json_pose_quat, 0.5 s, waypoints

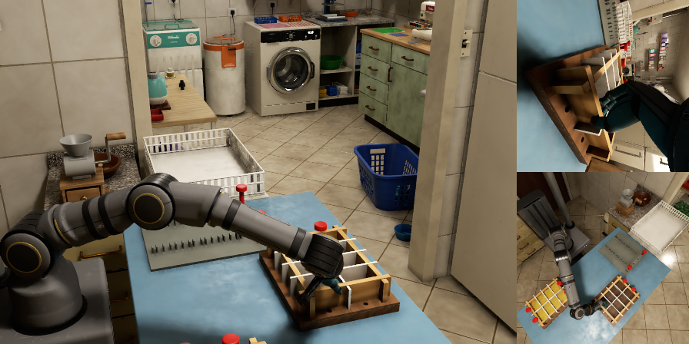R 636 -123 70, 54 5 -84, -3 100 4, 8, tips 13 27 104, 20 48 106, 6 48 105. Base. Camera 190 -1015 752, 28 88 -39, 95 -31 -2
{"arm": {"position": [0.636, -0.123, 0.070], "rotation": [0.281, -0.011, 0.959, 0.022], "gripper": 0.008, "thumb": [0.013, 0.027, 0.104], "index": [0.020, 0.048, 0.106], "middle": [0.006, 0.048, 0.105]}, "base": [0.000, 0.000, 0.000]}

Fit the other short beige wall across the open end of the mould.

{"arm": {"position": [0.636, -0.123, 0.066], "rotation": [0.284, -0.011, 0.958, 0.024], "gripper": 0.000, "thumb": [0.014, 0.034, 0.102], "index": [0.019, 0.044, 0.105], "middle": [0.005, 0.045, 0.104]}}
